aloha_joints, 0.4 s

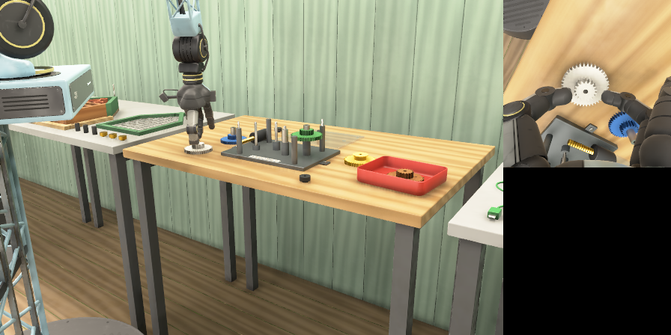R joints -30 40 11 128 -25 12 -15, 445 322 33, 0 4 -100, 23 97 4, 43, tips 0 -35 158, 30 122 159, 0 32 160, -30 124 157. Torso joints 544. Base. Camera 354 -1092 387, 17 94 -30, 98 -19 -3
[-0.520, 0.695, 0.184, 2.231, -0.428, 0.217, -0.258, 0.28, 0.000, -0.035, 0.158, 0.030, 0.122, 0.159, 0.000, 0.032, 0.160, -0.030, 0.124, 0.157, 0.544, 0.000, 0.000, 0.000]

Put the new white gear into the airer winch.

[-0.540, 0.732, 0.158, 2.223, -0.437, 0.184, -0.250, 0.29, 0.000, -0.034, 0.157, 0.030, 0.126, 0.156, 0.000, 0.033, 0.160, -0.030, 0.124, 0.158, 0.544, 0.000, 0.000, 0.000]
